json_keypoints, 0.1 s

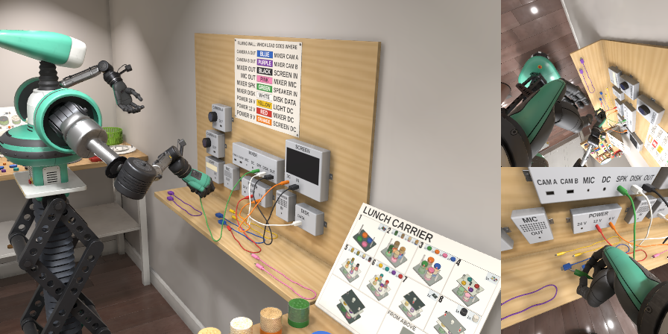R 473 -173 119, 24 45 -86, 78 -61 -10, 0, tips 19 35 106, 19 55 108, 7 45 63, -10 43 56, -22 41 51. L 406 253 408, 35 -91 -21, -10 -25 96, 20, tips 15 -29 124, 21 -64 125, 4 -65 125, -12 -65 122, -28 -67 109. Base. Camera -318 -1782 737, 51 82 -28, 85 -53 1
{"right": {"points": [444.3, -226.7, 222.1, 465.6, -166.6, 120.0, 481.2, -178.8, 118.0], "thumb": [18.6, 35.4, 106.1], "index": [18.7, 55.2, 107.9], "middle": [6.7, 44.9, 62.7], "ring": [-9.8, 42.9, 55.9], "little": [-21.7, 41.4, 51.0]}, "left": {"points": [363.8, 362.9, 432.2, 404.2, 248.3, 426.9, 408.1, 258.4, 388.4], "thumb": [14.5, -29.2, 124.0], "index": [21.0, -63.9, 124.9], "middle": [4.1, -64.5, 125.1], "ring": [-12.5, -64.6, 121.7], "little": [-27.7, -67.4, 109.2]}, "base": [0.0, 0.0, 0.000]}

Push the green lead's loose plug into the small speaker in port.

{"right": {"points": [425.6, -278.8, 226.7, 452.3, -220.0, 125.1, 466.0, -234.7, 122.2], "thumb": [21.5, 58.2, 90.1], "index": [23.7, 34.2, 91.7], "middle": [6.8, 44.9, 62.6], "ring": [-9.9, 43.2, 55.7], "little": [-21.3, 41.4, 51.1]}, "left": {"points": [363.7, 362.7, 432.5, 404.2, 248.1, 427.2, 408.0, 258.3, 388.4], "thumb": [14.6, -29.0, 124.0], "index": [21.0, -64.0, 124.9], "middle": [4.1, -64.6, 125.1], "little": [-27.6, -67.2, 109.2]}, "base": [0.0, 0.1, 0.000]}
